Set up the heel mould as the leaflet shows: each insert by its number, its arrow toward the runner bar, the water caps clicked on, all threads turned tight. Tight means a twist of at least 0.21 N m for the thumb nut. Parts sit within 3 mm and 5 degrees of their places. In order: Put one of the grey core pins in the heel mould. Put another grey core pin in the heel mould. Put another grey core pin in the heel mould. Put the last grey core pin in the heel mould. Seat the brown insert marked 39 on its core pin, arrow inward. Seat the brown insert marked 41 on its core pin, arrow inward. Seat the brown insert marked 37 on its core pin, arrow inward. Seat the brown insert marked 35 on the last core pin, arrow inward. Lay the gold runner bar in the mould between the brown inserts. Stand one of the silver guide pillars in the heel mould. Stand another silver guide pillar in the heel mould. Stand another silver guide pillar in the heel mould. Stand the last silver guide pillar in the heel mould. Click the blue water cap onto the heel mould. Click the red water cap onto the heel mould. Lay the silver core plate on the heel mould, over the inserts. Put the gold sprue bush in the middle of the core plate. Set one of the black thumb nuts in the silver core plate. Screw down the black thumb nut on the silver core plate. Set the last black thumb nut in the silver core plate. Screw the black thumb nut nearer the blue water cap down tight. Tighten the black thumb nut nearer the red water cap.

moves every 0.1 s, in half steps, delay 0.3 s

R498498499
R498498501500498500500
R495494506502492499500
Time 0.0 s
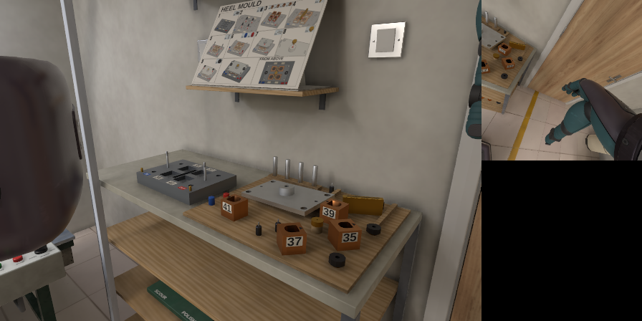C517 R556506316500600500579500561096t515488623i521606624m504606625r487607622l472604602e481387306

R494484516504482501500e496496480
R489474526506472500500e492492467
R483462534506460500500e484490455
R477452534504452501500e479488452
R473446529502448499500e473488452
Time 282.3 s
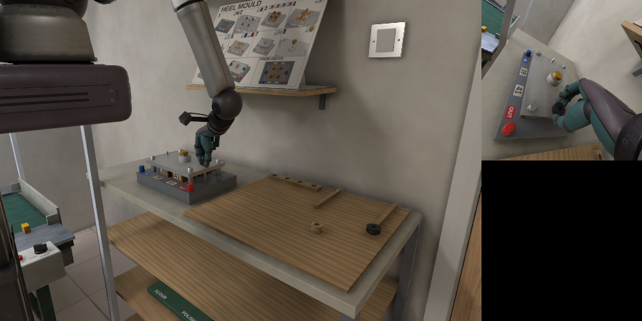C517 R473565480494598517463482591024t516526624i524565625m506566625r490540563l479540557e463436449

R495498497500610500500l500500498
R497498497499606498500t503523493r500501497l500501498
R497498497501602498500i499491497l500501498
R497498497499598498500
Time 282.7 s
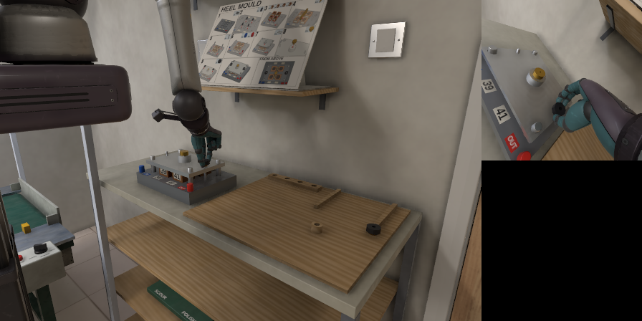C517 R473565479504599516525483595023t515527624i524565625m506566625r490540560l479540554e460432448

R498498499501594498500
R498498501501594498500t501522493r500501499l500501499e421502509
R496498501502596499500e487506504
R498498501500598500500e554512500
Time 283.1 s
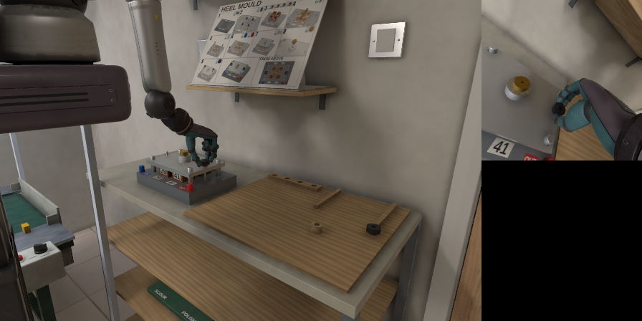C517 R473565479512599512572483567023t516527624i524565625m506566625r490541557l478541552e443431453

R500498500500604500500m500489496r499501499e586524501
R500498500498622501500
R500498500498636501500
R500498500497632503500
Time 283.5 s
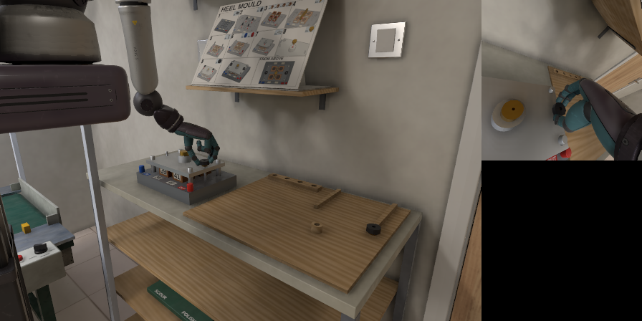C517 R473565480517598505596482522023t514527624i524565625m506566625r490542557l478542551e437432454

R499498498497612503500
R499498498499572502500
R497498497498538501500
R497498497500514500500
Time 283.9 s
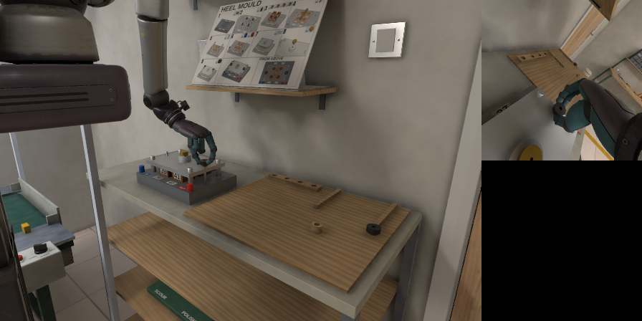C517 R473565480516598493587482454023t514527624i524565625m506566626r489542556l478542551e450439455

hold
hold
R499498496t502516496i499493498m500492497
R499498496500496500500t500505499i500498499m500498499
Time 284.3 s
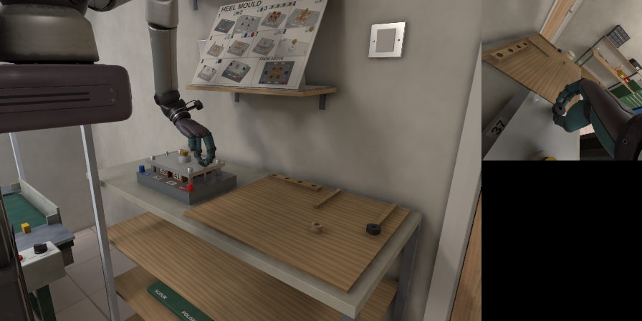C517 R473565480513598488574483435023t515528624i524565625m506566626r489542556l478542551e454444456

R499498496500494500500t500499500i500501500m500501500
R499498496500488500500t499496500i500503500m500503500
R499498496500464500500t499494500i499505500m500505500r500500501
R500498494499434498500t499492500i499507500m500507500r501498503l500500503
R500498494501396498500t500495500m500505500r500498506l501498505
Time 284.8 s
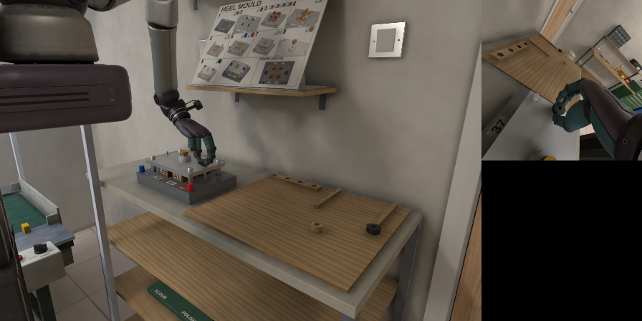C517 R472565480513599489575483436026t516527624i525568625m506568626r489542556l478542551e454444456

R500496494501372498500i500502500r500499504l501497504
R498498492500372500500m500500499r500500503l501498504e424444491
R495498491498384501500r500500502l500500502e403458496
R495498491498396501500r500500502l500500503e389476500
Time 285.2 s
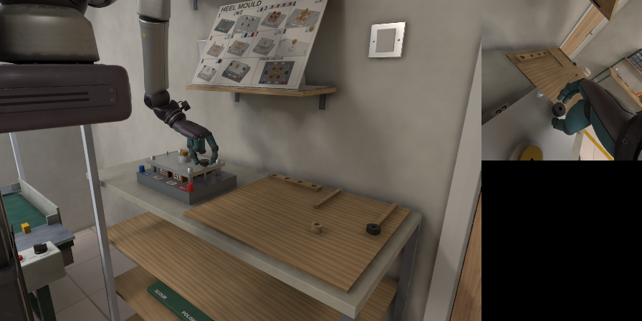C517 R473565480517598495593482469040t515520624i524574625m506575626r490540560l478541555e451440455

R497498490498404501500r500500502e421486501
R499498490498408501500r500500502
R501498489499410502500r500500502
R502500491501410502500r500500502
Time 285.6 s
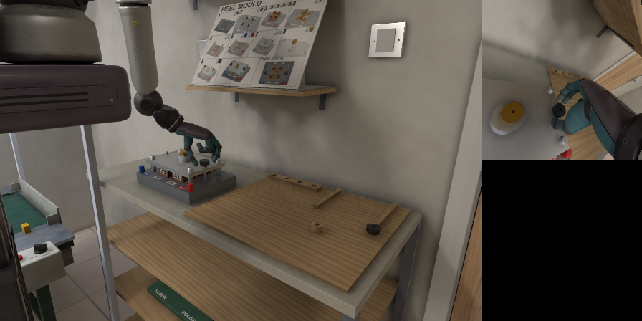C517 R473565480517598506593481532040t515519624i524574625m506574625r490540563l478539558e437432454

R500500494501404502500
R499500496502398501500
R499498496503394503500
R501498496503390503500
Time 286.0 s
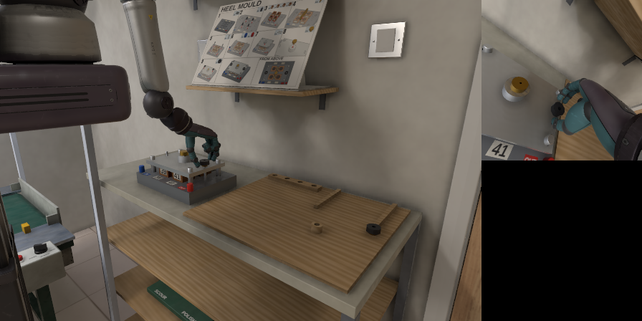C517 R473565479513598512565483574040t515519624i524574625m506574625r490540565l478539559e439432453

R503496497503388503500e602506465
R507496496502384501500e553518488
R508498498502376501500e510536514
R505500496500372500500e495550525
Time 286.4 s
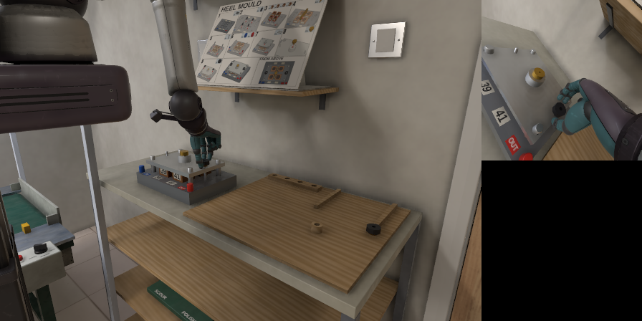C517 R473565480503599517514483598040t515519624i524574625m506574625r490540566l478539559e457432450

R505500494498376501500
R506498492496394501500
R507498494498428501500
R503498495499462502500
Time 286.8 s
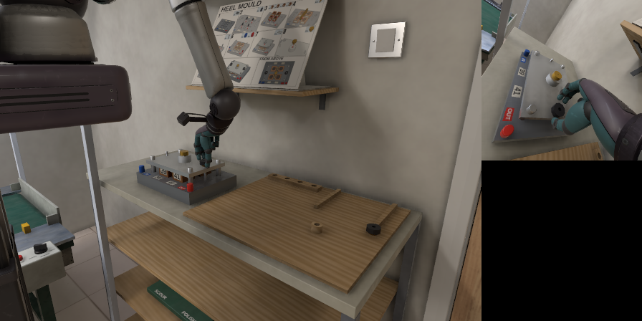C517 R473565480492598516449482584040t515519624i524574625m506574625r490540566l478539559e462436450

hold
R499498498
hold
Rt500501500i500499500
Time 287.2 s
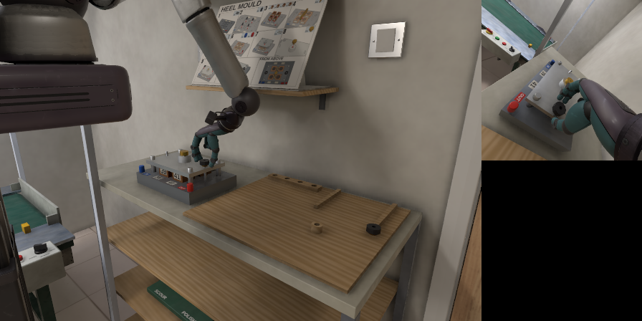C517 R473565479486599510421483559040t515519624i524574625m506574625r490540566l478539559e462442452

Rt500505500i500495500m500496500
R500498500500502500500
R499498498500504500500t500505500i500495500m500496500
R499498498t500504500i500495500m500496500
R499498498502504499500t500504500i500495500m500496500
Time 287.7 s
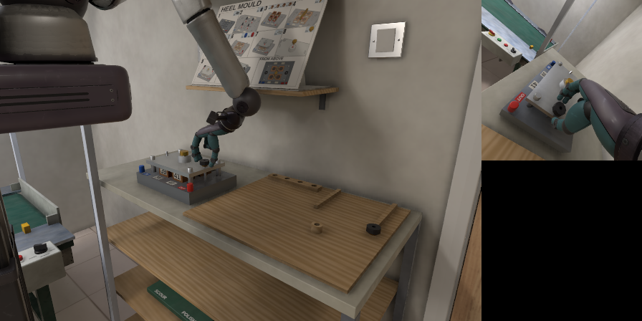C517 R473565479486598510421483558038t515520624i524572625m506574625r490540566l478539559e463443452

R499498498502506499500t500504500i500495500m500496500
R499498496500526500500t500499500i500501500m500499500
R499498496500554500500t500508498i499496499m500497499r500500499e498476492
R497498497500584500500t501517495i498492497m500493497r500500497l501500497
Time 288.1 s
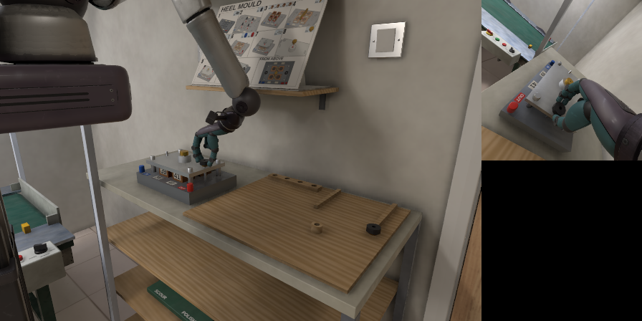C517 R473565479486598510422483560027t515526624i524567626m506568625r490540566l478539559e463442452

R497500497502604499500t502523492i498488496m500490496e512452476
R497498497502616499500t502522493r500500497e527450465
R494498495500618500500t502523493r500500497l501500498
R494498495498616501500l501501498
